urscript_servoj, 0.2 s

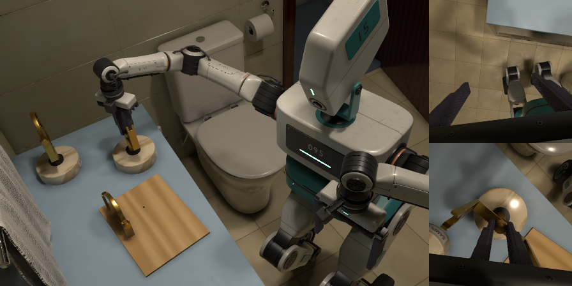R joints 136 85 -117 78 -90 110 -26, 364 -608 896, 0 0 -100, -32 95 0, 24. L joints 147 49 -108 117 -46 98 -115, 312 204 1004, 0 0 -100, 0 -100 0, 128. Torso joints 205. Base. Camera 838 450 1928, -43 -55 -72, -71 70 -11
servoj([2.3777, 1.4878, -2.0413, 1.3642, -1.5780, 1.9116, -0.4607]) # right
rq_move(206) # right
servoj([2.5621, 0.8639, -1.8855, 2.0421, -0.8112, 1.7120, -2.0104]) # left
rq_move(0) # left
set_torso([0.205])
set_base([0.000, 0.000, 0.0000])

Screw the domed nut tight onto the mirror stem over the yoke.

servoj([2.3433, 1.4901, -2.0022, 1.3651, -1.5822, 1.9145, 0.0271]) # right
rq_move(255) # right
set_base([0.000, 0.000, 0.0001])
